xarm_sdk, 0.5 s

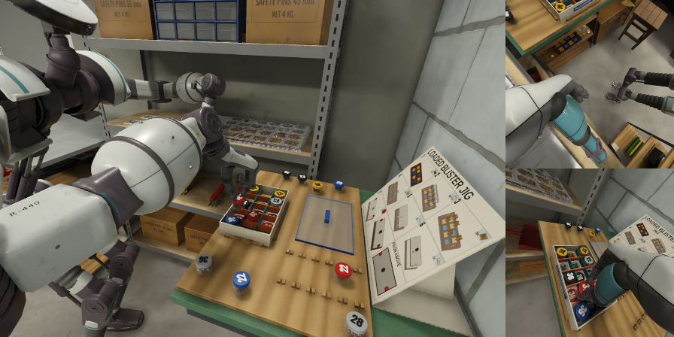R 629 -110 962, -1 3 -100, 91 42 0, 3, tips 21 42 154, 24 74 156, 9 56 80. L 383 348 984, -73 14 -67, -51 53 67, 119, tips 21 14 152, 30 -130 154, 6 -130 154. Base. Camera 645 -735 1352, 3 90 -44, 100 -2 4
right.set_servo_cartesian([629.0, -110.5, 962.1, 180.0, -2.1, 114.8])
right.set_gripper_position(23)
right.move_thumb(21.5, 41.6, 153.5)
right.move_index(24.2, 74.5, 155.6)
right.move_middle(8.7, 56.1, 80.0)
left.set_servo_cartesian([383.3, 348.1, 984.0, 134.6, -18.5, -118.4])
left.set_gripper_position(850)
left.move_thumb(21.4, 13.5, 151.9)
left.move_index(29.9, -129.6, 153.6)
left.move_middle(5.8, -130.1, 154.5)
base.move(0.0, 0.0, 0.0)

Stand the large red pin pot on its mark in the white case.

right.set_servo_cartesian([627.7, -99.8, 954.4, 180.0, -2.6, 114.8])
right.set_gripper_position(0)
right.move_thumb(22.0, 48.1, 151.5)
right.move_index(24.7, 67.9, 153.6)
right.move_middle(8.7, 55.2, 83.0)
left.set_servo_cartesian([382.6, 347.9, 984.1, 134.6, -18.5, -118.3])
base.move(0.0, -0.1, 0.0)
